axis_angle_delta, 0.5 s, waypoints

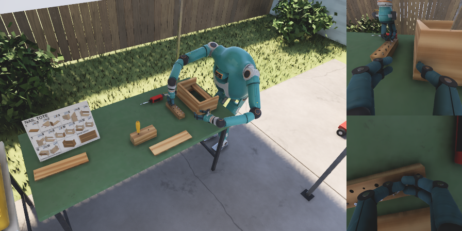R 632 -69 42, -1 -1 -100, -22 -98 1, 0, tips 0 -8 129, 12 3 130, -12 4 130. L 522 170 74, 11 -96 -25, -99 -10 -4, 50, tips 0 34 145, 12 -33 146, -12 -33 146. Base. Camera 1548 1187 1359, -44 -58 -68, -82 56 5

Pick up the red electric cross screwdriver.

right position: 0.0 0.0 2.3; rotation: 0.86 -0.51 -0.01 0.1; gripper: 0.1; thumb: 0.0 0.1 -0.1; index: 0.0 0.0 -0.1; middle: 0.0 -0.2 -0.1
left position: 0.0 0.0 0.0; gripper: 5.1; thumb: 0.0 0.0 0.0; index: 0.0 -0.1 0.0; middle: 0.0 0.0 0.0
base: 0.0 0.0 0.0
